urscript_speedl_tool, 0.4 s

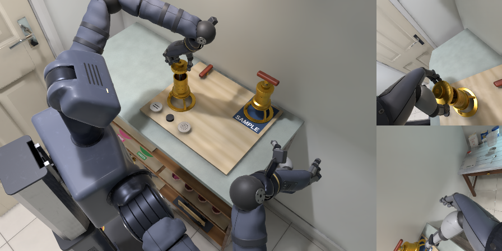R 272 678 401, 27 36 89, 90 23 -36, 96, tips 15 -12 123, 21 106 124, 4 106 125, -13 107 122, -28 104 102. L -35 805 870, 0 100 0, 87 0 -49, 61, tips 15 -9 124, 24 -85 126, 6 -85 125, -10 -43 56, -22 -42 51. Base. Camera 1030, 0 81 59, 100 0 0

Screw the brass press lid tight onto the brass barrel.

speedl(in_tool([0.000, 0.000, 0.000, 0.00, 0.00, 0.00]), a=5) # right
rq_move(0) # right
set_thumb([0.000, 0.000, 0.000]) # right
set_index([0.000, 0.000, 0.000]) # right
set_middle([0.000, 0.000, 0.000]) # right
set_ring([0.000, 0.000, 0.000]) # right
set_little([0.000, 0.000, 0.000]) # right
speedl(in_tool([0.006, 0.001, 0.025, 0.00, 0.00, 0.00]), a=5) # left
rq_move(133) # left
set_thumb([0.000, 0.000, 0.000]) # left
set_index([0.000, 0.000, 0.000]) # left
set_middle([0.000, 0.000, 0.000]) # left
set_ring([0.000, 0.000, 0.000]) # left
set_little([0.000, 0.000, 0.000]) # left
set_base([0.000, 0.000, 0.000])
